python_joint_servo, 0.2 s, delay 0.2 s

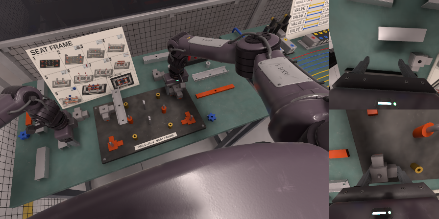R joints 73 27 -101 52 -66 -1 116, 579 -246 25, 0 0 -100, 0 100 0, 68. L joints 64 46 -86 82 -72 -16 34, 490 257 44, 0 0 -100, 100 1 0, 84. Torso joints 883. Base. Head -20 60. Camera 121 -23 707, 47 -17 -87, -34 -94 0
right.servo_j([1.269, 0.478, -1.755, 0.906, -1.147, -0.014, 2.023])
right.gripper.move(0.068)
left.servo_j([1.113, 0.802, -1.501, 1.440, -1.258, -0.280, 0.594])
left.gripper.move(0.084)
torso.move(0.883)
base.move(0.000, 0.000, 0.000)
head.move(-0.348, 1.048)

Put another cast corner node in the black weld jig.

right.servo_j([1.268, 0.477, -1.755, 0.904, -1.147, -0.014, 2.022])
right.gripper.move(0.081)
